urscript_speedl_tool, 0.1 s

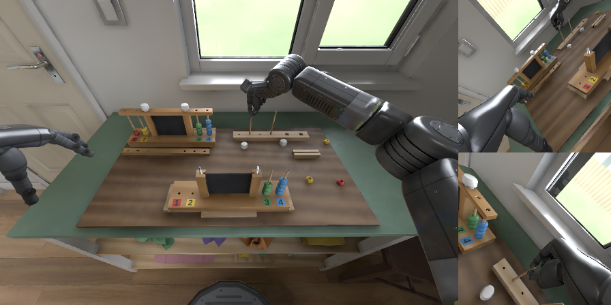R 88 346 538, -4 99 10, -35 -10 93, 0, tips 15 38 124, 16 55 126, 6 44 73, -10 40 65, -21 39 59. L -332 263 195, 0 100 0, -26 0 -97, 96, tips 15 12 123, 21 -106 124, 4 -106 125, -13 -107 122, -28 -104 102. Base. Head 0 37. Camera 486, 0 72 69, 100 0 0

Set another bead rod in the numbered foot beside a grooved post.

speedl(in_tool([-0.001, 0.005, -0.046, 0.00, 0.00, 0.00]), a=5) # right
rq_move(254) # right
set_thumb([0.005, 0.021, 0.003]) # right
set_index([0.004, -0.019, 0.002]) # right
set_middle([0.000, 0.001, -0.011]) # right
set_ring([0.000, 0.000, 0.000]) # right
set_little([0.000, 0.000, 0.000]) # right
speedl(in_tool([0.000, 0.000, 0.000, 0.00, 0.00, 0.00]), a=5) # left
rq_move(0) # left
set_thumb([0.000, 0.000, 0.000]) # left
set_index([0.000, 0.000, 0.000]) # left
set_middle([0.000, 0.000, 0.000]) # left
set_ring([0.000, 0.000, 0.000]) # left
set_little([0.000, 0.000, 0.000]) # left
set_base([0.000, 0.000, 0.00])
set_head([0.00, 0.00])
